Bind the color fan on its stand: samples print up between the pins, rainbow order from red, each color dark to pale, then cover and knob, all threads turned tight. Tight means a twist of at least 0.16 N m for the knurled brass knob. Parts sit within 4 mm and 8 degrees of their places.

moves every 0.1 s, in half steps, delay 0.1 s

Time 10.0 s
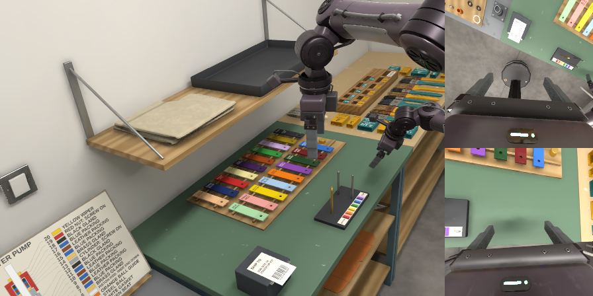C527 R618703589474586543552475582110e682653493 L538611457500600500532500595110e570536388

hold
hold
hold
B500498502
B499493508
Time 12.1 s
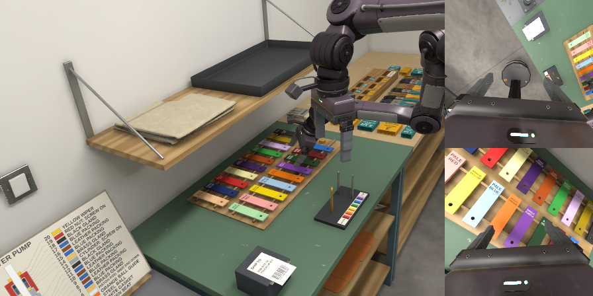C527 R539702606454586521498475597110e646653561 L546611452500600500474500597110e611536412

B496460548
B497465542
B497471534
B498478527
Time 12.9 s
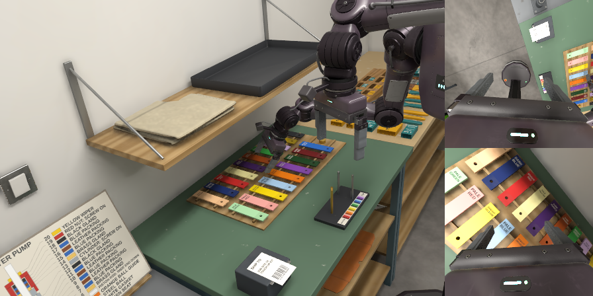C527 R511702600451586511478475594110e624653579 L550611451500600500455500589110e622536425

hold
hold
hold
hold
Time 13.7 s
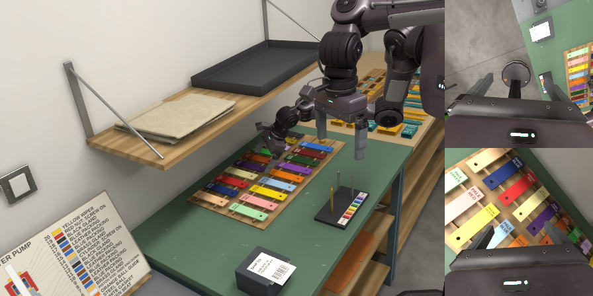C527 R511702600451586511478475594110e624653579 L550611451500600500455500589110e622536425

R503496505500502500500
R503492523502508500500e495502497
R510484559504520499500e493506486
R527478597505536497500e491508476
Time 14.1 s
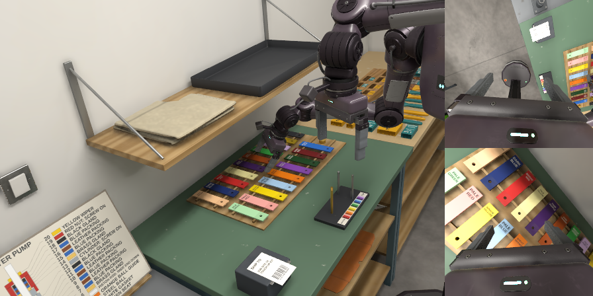C527 R511702602451586513480474595110e624653578 L550611451500600500455500589110e622536426

R555478623504550493500e488510469
R590488632498558487500e487512463
R625504619487564481500e486512458
R649522589478564477500e486510458
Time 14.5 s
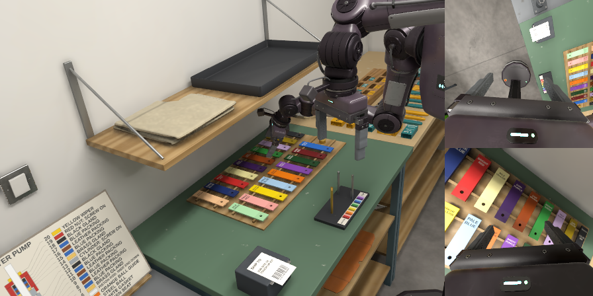C527 R522698627464589529512473596110e622656571 L550611451500600500455500589110e622536425

R655534550470558478500e488508461
R646540513465550481500e491506465
R620536490466542485500e493504472
R586526481474530489500
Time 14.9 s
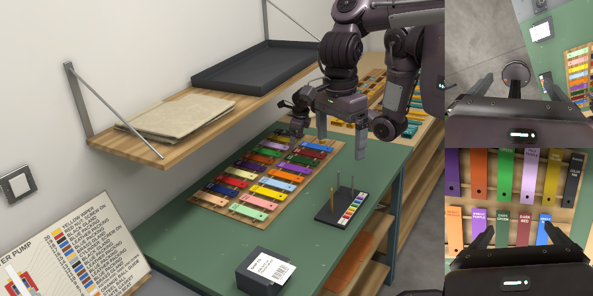C527 R554705640489598518549489586110e619658561 L550611451500600500455500589110e622536425

R548514483485516493500
hold
R506500499
R504498501500500500500
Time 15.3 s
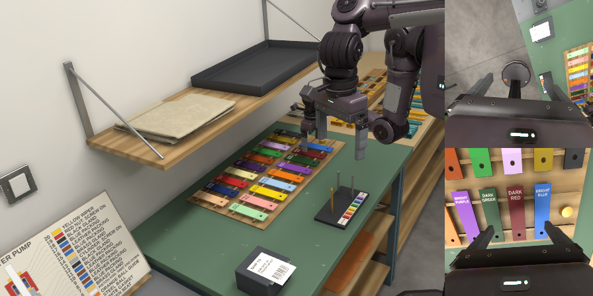C527 R566709636496600506561497579110e618658558 L550611451500600500455500589110e621536426

hold
R502498498500500500460
R502498498500500500460
R502498498500500500460
hold
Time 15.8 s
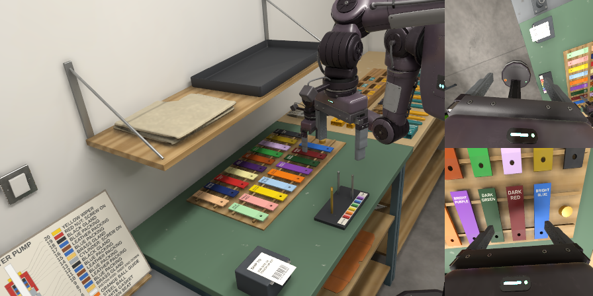C527 R566709636497600506561497579110e618658558 L550611451500600500455500589110e621536426

R502498500500500500460
R502498500500500502465
hold
hold
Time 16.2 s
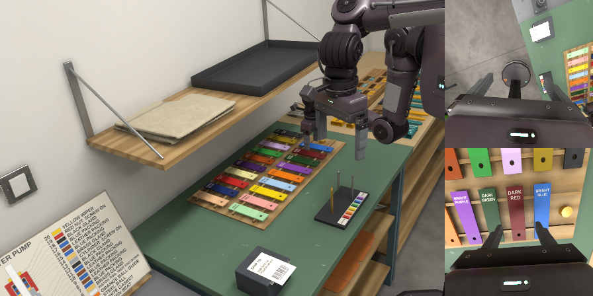C527 R566709637496600506561498579070e618658558 L550611451500600500455500589110e621536426

hold
hold
R502502498
R502522498
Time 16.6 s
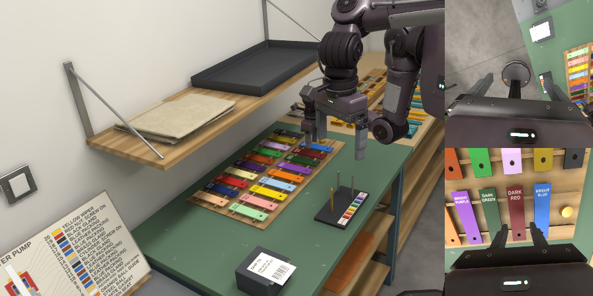C527 R566709636496600506561498579047e618658557 L550611451500600500455500589110e621536426

R503542496498500500500
R503546496493502494500
R503538496489502494500
R503520496493500496500
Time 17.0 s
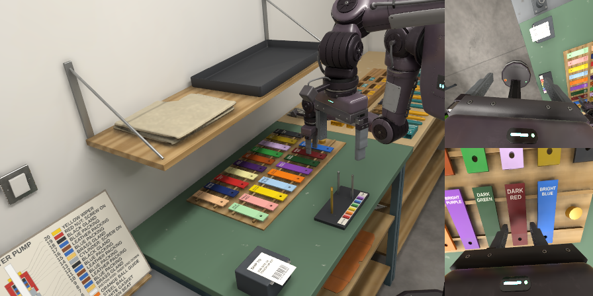C527 R566717636498600503561499579047e617658559 L550611451500600500455500589110e621536426

R502504498
R502498498
hold
R502498498500500500460
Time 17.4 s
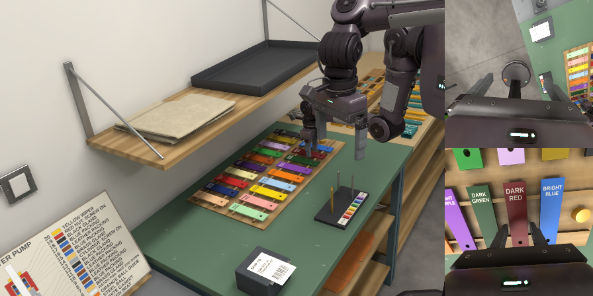C527 R566720636500600500561500579047e616657560 L550611451500600500455500589110e622536425

R502498500500500500460
R502498500500500500460
hold
R502498498500500500460
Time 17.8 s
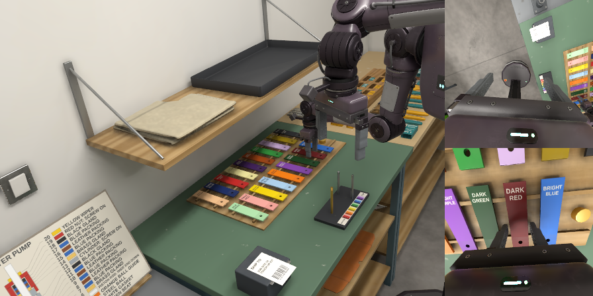C527 R566720636500600500561500579041e616657561 L550611451500600500455500589110e621536426

hold
R502492498
R502472498505502503500
R501460494509506508500
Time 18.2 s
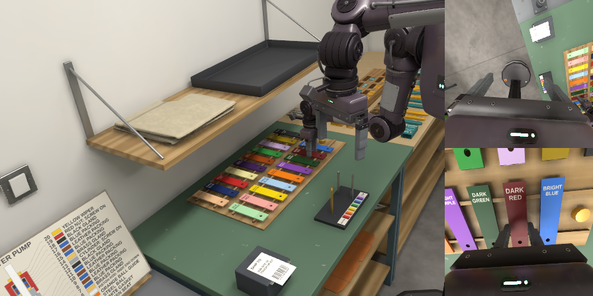C527 R566719636500600500561500579025e616657561 L550611451500600500455500589110e621536426

R501466494509510508500
hold
R502496498
hold
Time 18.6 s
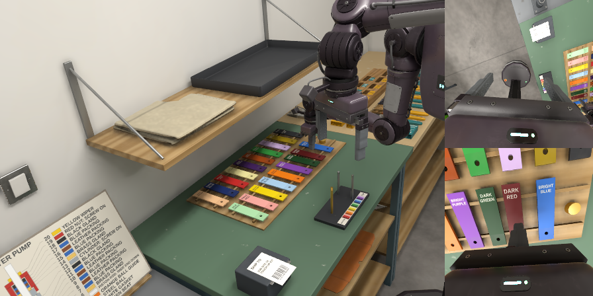C527 R566713635496600506565499576000e618658556 L550611451500600500455500589110e621536426

R502498500500500500540
R496488499505498505540
R488474498513494509540
R489476496511496508540
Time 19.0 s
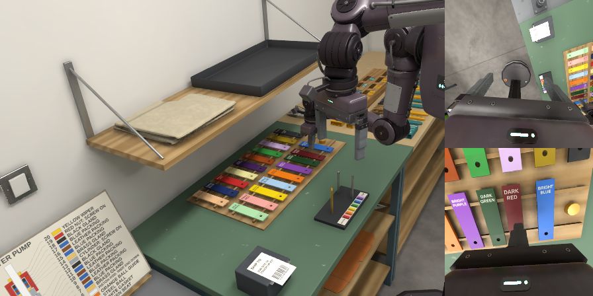C527 R565712635494600507565498576000e619658556 L550611451500600500455500589110e621536426

R496488497505498503540
R502498498502500500539
hold
hold
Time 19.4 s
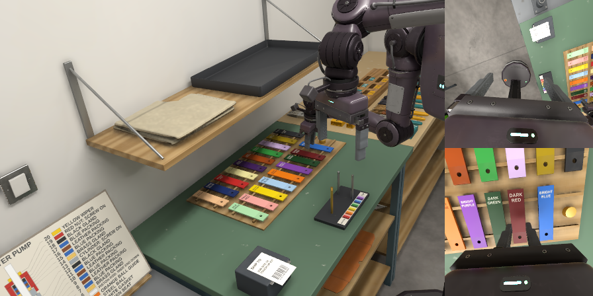C527 R563710634491599512563496577036e620658554 L550611451500600500455500589110e621536426

hold
hold
R502522500496500499500
R500544502491500494500
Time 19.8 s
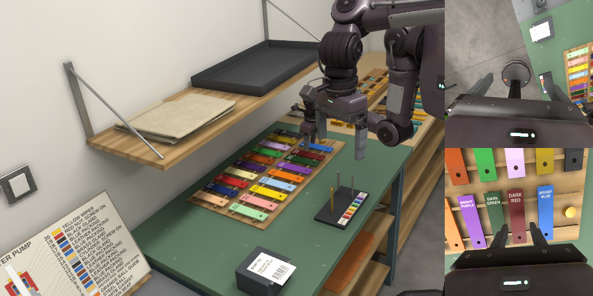C527 R564710635491599512563496577047e620658554 L550611451500600500455500589110e621536426

R502550500484500489500
R504542499482500486500
R505524497487500491500
hold
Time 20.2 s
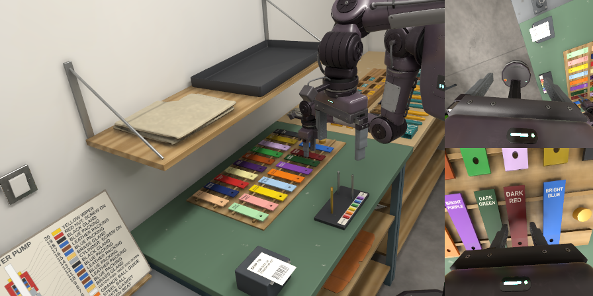C527 R563720635498600502563500577047e616658560 L550611451500600500455500589110e621536426

hold
hold
R502498498500498500460
R502500500500498500460
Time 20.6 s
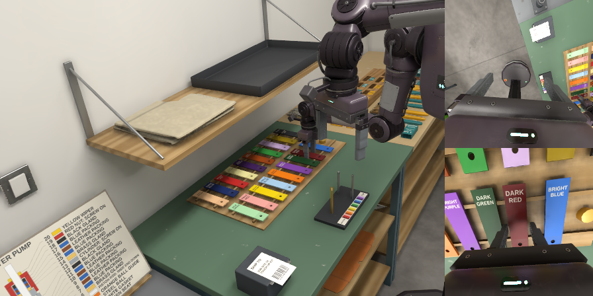C527 R564721634500600500563500577047e616657561 L550611451500600500455500589110e622536425

R502498502500500500460
R502498500500502500460
R502498498502500500490
R502498498502500500490
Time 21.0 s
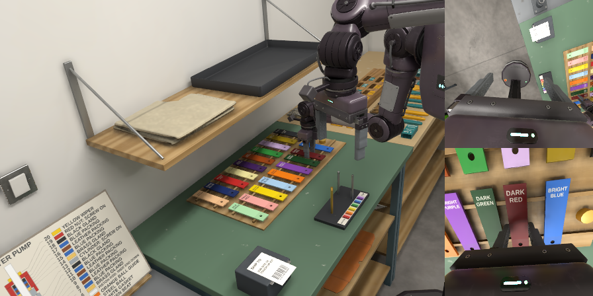C527 R564721635500600499563500578039e616657561 L550611451500600500455500589110e621536426

R502494498500500500490
R502474498504500503500
R500454498509504508500
R502456492512516511500
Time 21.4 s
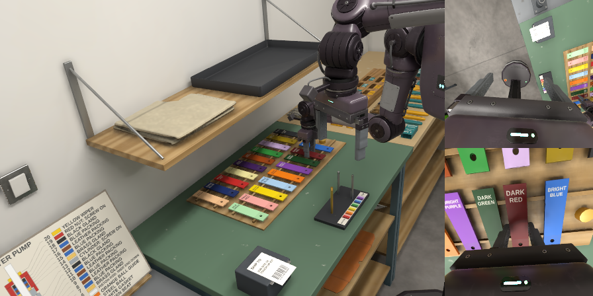C527 R564719635499600501563500578039e616658560 L550611451500600500455500589110e622536425

R502468482514528513500
R504482470510542512500
R506488460504552509500
R506490458500556508500
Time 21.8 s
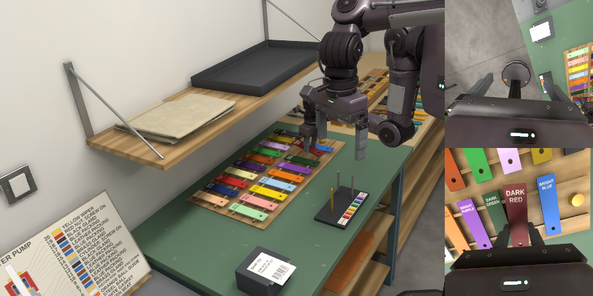C527 R564712631492599511578499563039e622658552 L550611451500600500455500589110e622536426

R507490456498558508500
R508488453493558503500
R509486447486558499500
R512480441484558499500
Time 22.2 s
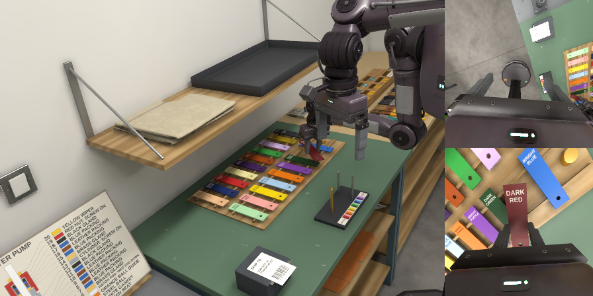C527 R564709621493599513597504523039e629658547 L550611451500600500455500589110e621536426

R511468435484558497500
R512454423484554497500
R513442415486550497500
R513440405493544496500
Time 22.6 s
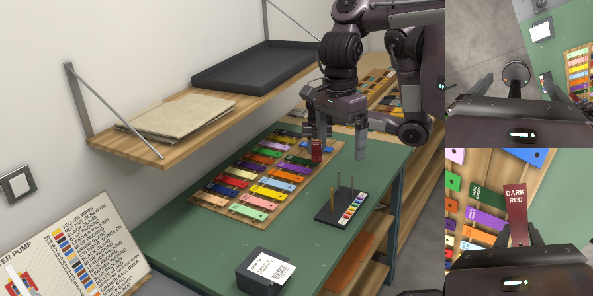C527 R566703606498600503598502479039e636657550 L550611451500600500455500589110e621536426

R512444398496538499500
R514462391498528500500
R515480385498520500500
R514490382500514500500
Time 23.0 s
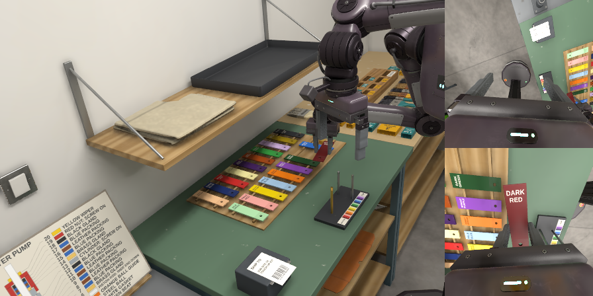C527 R568692584500600500588500452039e650653558 L550611451500600500455500589110e621536426

R513494384500510500500
R513496384500510500500
R512496390498510502500
R512496413498506502500
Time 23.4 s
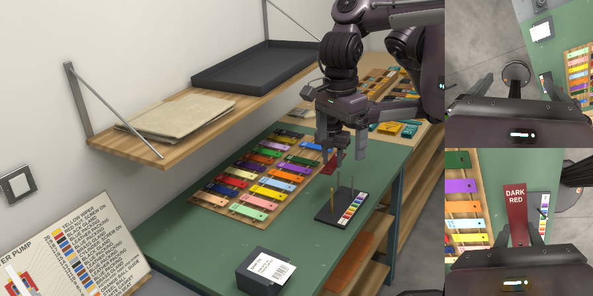C527 R571690558500600501582500443039e657648569 L550611451500600500455500589110e621536426

R508498438500504500500
R504498468
hold
hold
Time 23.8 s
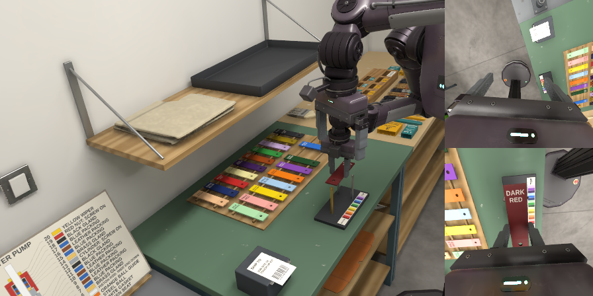C527 R573690544500600501580500439039e653647577 L550611451500600500455500589110e621536426

hold
R502498498500500502500
hold
R502498500 L504502499
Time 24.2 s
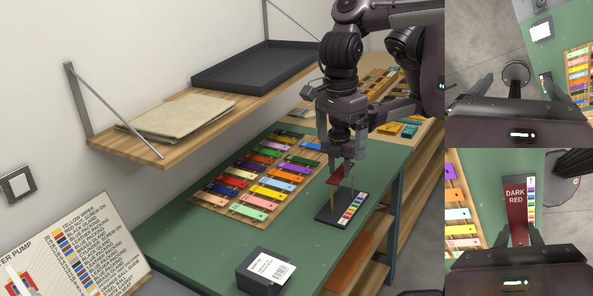C527 R573690544500600500580500440039e653647577 L550611451500600500455500589110e621536426

R502498500e493514503 L504510499e498512502
Re488524508 L504518499e497522504
Re485528511 L502522498e497526504
R502498500e486524509 L502520498e497524504
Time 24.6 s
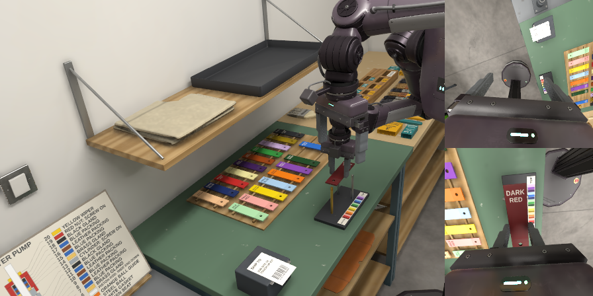C527 R573690544500600500580500440039e653649577 L550614451500600500455500589110e621538426

Re491516504 L504512499e498516502
hold
hold
hold
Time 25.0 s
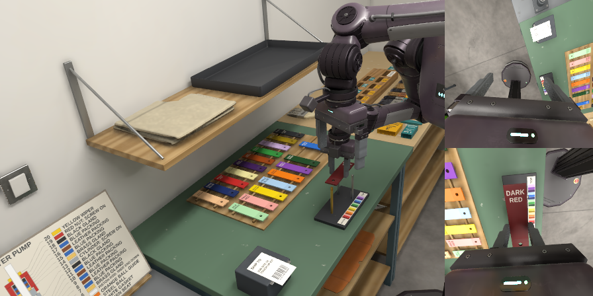C527 R572690544500600500580500440039e652652579 L550617451500600500455500589110e621542426

hold
hold
R497512495
R493524493500502500500
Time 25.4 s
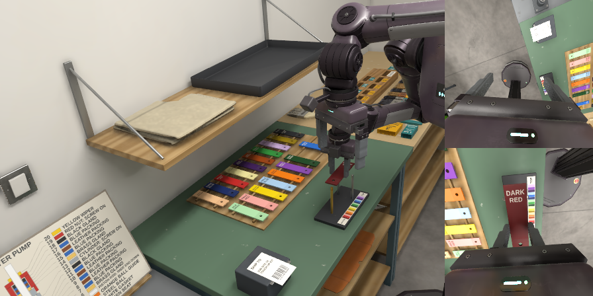C527 R572690544500600500580500440039e652652579 L550617451500600500455500589110e621542426

R495516495
R500504498
hold
hold
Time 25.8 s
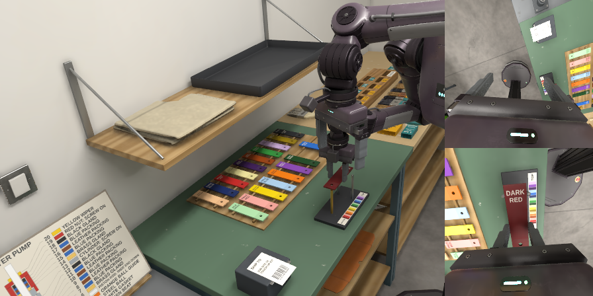C527 R571693543500600500579500439039e651653577 L550617451500600500455500589110e621542426

hold
hold
hold
R502500498
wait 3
R502500500
R504502501
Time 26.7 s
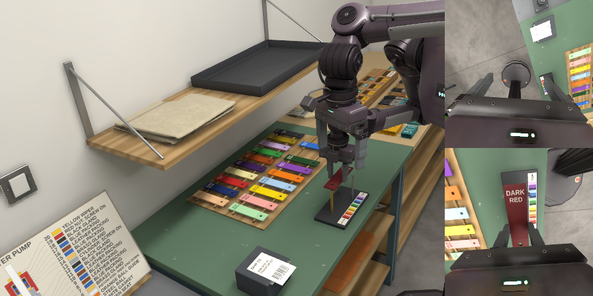C527 R571694543500600500579500439039e651653577 L550617451500600500455500589110e621542426

R504504501
R504508499
R502510498
R502510498
